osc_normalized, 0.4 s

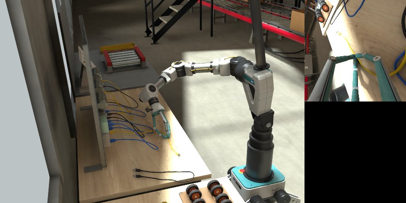R 618 30 13, -14 71 -69, 14 -68 -72, 0, tips 0 -4 201, 6 2 200, -4 3 201. Base. Camera 1006 1561 986, -18 -88 -43, -97 23 -7

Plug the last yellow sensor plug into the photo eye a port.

[0.000, 0.000, 0.000, 0.000, 0.000, 0.000, 0.87, 0.000, 0.000, 0.000, 0.000, 0.000, 0.000, 0.000, 0.000, 0.000, 0.000, 0.000, 0.000]
